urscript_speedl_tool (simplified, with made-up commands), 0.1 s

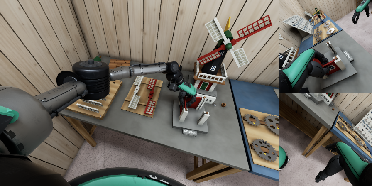R 461 658 -105, -1 100 1, 29 -1 96, 96, tips 15 -12 123, 21 106 124, 4 106 125, -13 107 122, -28 104 102. L 233 522 374, 3 99 -13, -98 5 18, 5, tips 15 -37 124, 23 -58 125, 8 -58 125, -11 -43 56, -22 -42 51. Base. Head 17 49. Camera 1455, 0 76 65, 100 0 0

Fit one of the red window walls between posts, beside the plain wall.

right: speedl(in_tool([0.000, 0.000, 0.000, 0.00, 0.00, 0.00]), a=5)
right: rq_move(0)
right: set_thumb([0.000, 0.000, 0.000])
right: set_index([0.000, 0.000, 0.000])
right: set_middle([0.000, 0.000, 0.000])
right: set_ring([0.000, 0.000, 0.000])
right: set_little([0.000, 0.000, 0.000])
left: speedl(in_tool([0.000, 0.000, 0.000, 0.00, 0.00, 0.00]), a=5)
left: rq_move(212)
left: set_thumb([0.000, 0.028, 0.000])
left: set_index([0.003, -0.020, 0.000])
left: set_middle([-0.003, -0.021, 0.000])
left: set_ring([0.002, 0.007, 0.020])
left: set_little([0.000, 0.000, 0.000])
set_base([0.000, 0.000, 0.00])
set_head([0.00, 0.00])
